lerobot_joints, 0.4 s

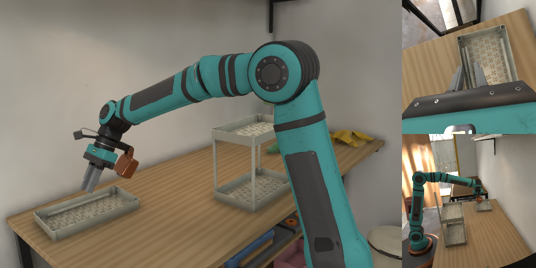R joints 3 12 98 34 67 89, 790 75 113, 14 51 -85, 96 -26 0, 24. Base. Camera -16 685 518, 53 -81 -26, -84 -54 -4
{"j1.pos": 3.2, "j2.pos": 11.8, "j3.pos": 98.3, "j4.pos": 34.2, "j5.pos": 66.6, "j6.pos": 89.1, "grip.pos": 21, "forward.pos": 0.0, "left.pos": 0.0, "turn_left.pos": 0.0}

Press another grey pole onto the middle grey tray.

{"j1.pos": -0.1, "j2.pos": 14.0, "j3.pos": 98.4, "j4.pos": 25.9, "j5.pos": 63.4, "j6.pos": 94.6, "grip.pos": 21, "forward.pos": -0.1, "left.pos": -0.2, "turn_left.pos": 0.0}
